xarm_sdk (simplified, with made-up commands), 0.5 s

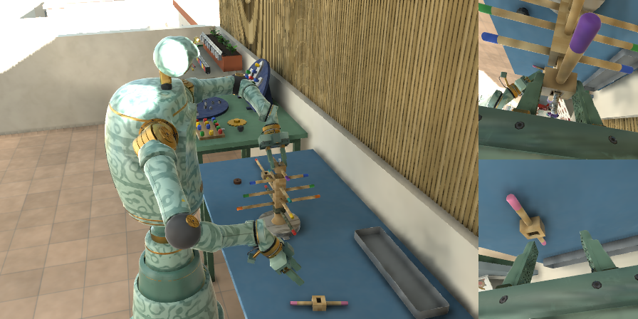R 486 -319 85, 63 2 -78, -5 100 -1, 60. L 437 86 270, 18 -61 -77, 96 28 0, 39. Base. Camera 376 -1483 1058, -5 90 -44, 100 4 -3
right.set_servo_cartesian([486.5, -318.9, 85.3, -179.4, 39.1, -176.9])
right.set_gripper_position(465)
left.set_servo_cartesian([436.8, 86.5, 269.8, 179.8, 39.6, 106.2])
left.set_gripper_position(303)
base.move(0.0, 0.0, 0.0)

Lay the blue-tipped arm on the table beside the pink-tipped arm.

right.set_servo_cartesian([458.9, -205.4, 140.4, -179.3, 39.1, -172.4])
left.set_servo_cartesian([421.7, 100.6, 340.6, 179.5, 39.9, 105.0])
left.set_gripper_position(226)
base.move(-0.1, 0.0, 0.0)
